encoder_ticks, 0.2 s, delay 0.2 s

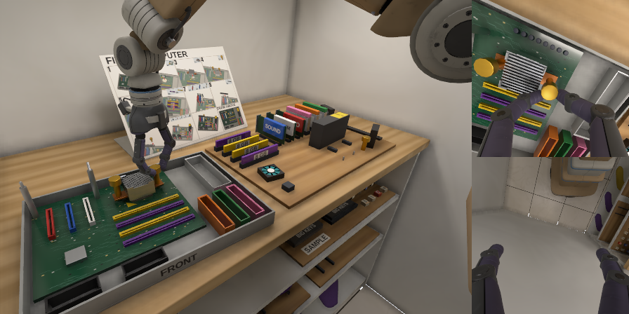R joints 153 3 -146 68 -85 72 35, 405 -244 379, 0 0 -100, 0 100 0, 126, tips 0 -74 146, 0 74 147. L joints 14 121 -114 81 11 40 -87, -63 727 70, 0 -1 -100, 99 13 0, 14, tips 0 15 144, 0 -16 146. Torso joints 478. Base. Camera -356 288 378, 70 53 -49, 61 -79 2
3784,2084,384,2827,1083,2867,2443,126,0,-74,146,0,74,147,2206,3423,753,2967,2172,2500,1053,14,0,15,144,0,-16,146,478,0,0,2048

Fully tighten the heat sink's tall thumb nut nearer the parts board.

3785,2082,384,2826,1083,2868,2444,126,0,-74,146,0,74,147,2208,3418,750,2951,2176,2506,1047,6,0,16,144,0,-17,146,478,0,0,2048
